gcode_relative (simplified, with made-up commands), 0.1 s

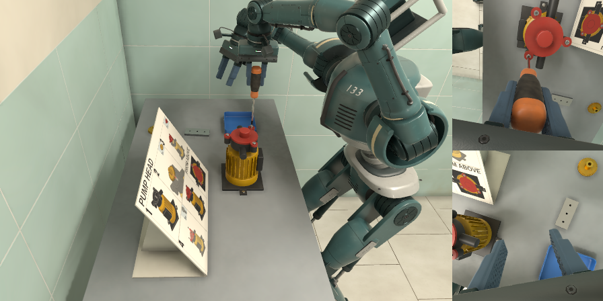R 404 -286 280, 39 15 -91, 35 -94 0, 56. L 345 -119 345, -1 -6 -100, 97 -23 0, 29. Base. Camera 644 824 808, -18 -78 -59, -98 20 3

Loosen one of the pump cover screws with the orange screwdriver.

T2 G91 G1 X-0.5 Y0.4 Z-0.3 A0.1 B0.0 C-12.6 S0.0
